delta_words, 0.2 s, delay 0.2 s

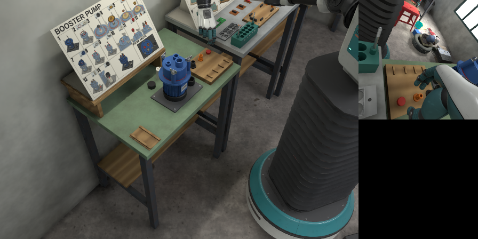R 134 1005 1307, 0 100 0, 20 0 -98, 45, tips 15 18 125, 24 78 126, 6 78 126, -10 40 66, -22 39 59. Base. Camera 1898, 0 77 63, 100 0 0

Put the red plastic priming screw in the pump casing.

R right 0 close 11t500504500i500493500m500493500r500500501l501500500 B500500500
